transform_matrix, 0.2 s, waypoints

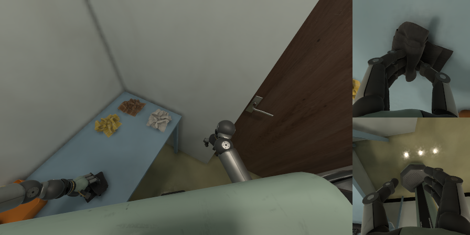R 382 -270 936, 2 0 -100, -65 -76 -1, 57, tips 0 -38 145, 23 36 147, 0 36 147, -23 36 147. L 309 444 837, 18 -15 -97, -74 63 -24, 19, tips 0 17 145, 23 -20 146, 0 -19 146, -23 -20 146. Base. Head -9 54. Camera 125 -9 1657, 58 -9 -81, -15 -99 0
right matrix: 0.763 -0.646 0.017 0.382 -0.646 -0.763 -0.001 -0.270 0.014 -0.010 -1.000 0.936; gripper: 0.057; thumb: 0.000 -0.038 0.145; index: 0.023 0.036 0.147; middle: 0.000 0.036 0.147; ring: -0.023 0.036 0.147
left matrix: -0.647 -0.740 0.185 0.309 -0.763 0.629 -0.150 0.444 -0.005 -0.238 -0.971 0.837; gripper: 0.019; thumb: 0.000 0.017 0.145; index: 0.023 -0.020 0.146; middle: 0.000 -0.019 0.146; ring: -0.023 -0.020 0.146
base: 0.000 0.000 0.000
head: -0.152 0.948

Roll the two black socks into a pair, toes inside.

right matrix: 0.755 -0.656 0.011 0.381 -0.656 -0.755 0.003 -0.270 0.006 -0.010 -1.000 0.936
left matrix: -0.648 -0.759 0.067 0.309 -0.762 0.646 -0.051 0.444 -0.004 -0.085 -0.996 0.852; gripper: 0.041; thumb: 0.000 0.029 0.144; index: 0.023 -0.034 0.146; middle: 0.000 -0.032 0.146; ring: -0.023 -0.028 0.147
